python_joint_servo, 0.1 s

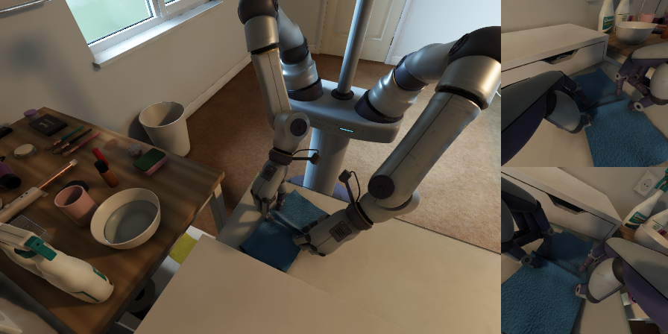R joints -19 56 114 -129 37 153, 575 13 758, 6 15 -99, 97 -22 2, 6, tips 17 31 136, 24 72 138, 6 35 95, -11 29 84. L joints 3 53 85 51 22 -54, 596 113 755, -15 -51 -85, -97 22 4, 0, tips 18 -37 136, 24 -72 138, 5 -35 94, -11 -30 84. Camera 924 191 1358, -56 -40 -73, -54 84 -5
right.servo_j([-0.329, 0.970, 1.995, -2.243, 0.642, 2.676])
right.gripper.move(0.006)
right.move_thumb(0.017, 0.031, 0.136)
right.move_index(0.024, 0.072, 0.138)
right.move_middle(0.006, 0.035, 0.095)
right.move_ring(-0.011, 0.029, 0.084)
left.servo_j([0.049, 0.930, 1.477, 0.888, 0.378, -0.943])
left.gripper.move(0.000)
left.move_thumb(0.018, -0.037, 0.136)
left.move_index(0.024, -0.072, 0.138)
left.move_middle(0.005, -0.035, 0.094)
left.move_ring(-0.011, -0.030, 0.084)

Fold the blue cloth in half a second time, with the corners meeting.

right.servo_j([-0.337, 0.957, 1.999, -2.224, 0.638, 2.661])
right.gripper.move(0.010)
right.move_thumb(0.017, 0.027, 0.136)
right.move_index(0.025, 0.075, 0.138)
right.move_middle(0.005, 0.036, 0.097)
right.move_ring(-0.011, 0.030, 0.087)
left.servo_j([0.043, 0.916, 1.484, 0.874, 0.379, -0.923])
left.gripper.move(0.012)
left.move_thumb(0.016, -0.026, 0.137)
left.move_index(0.025, -0.076, 0.138)
left.move_middle(0.005, -0.037, 0.098)
left.move_ring(-0.011, -0.031, 0.088)
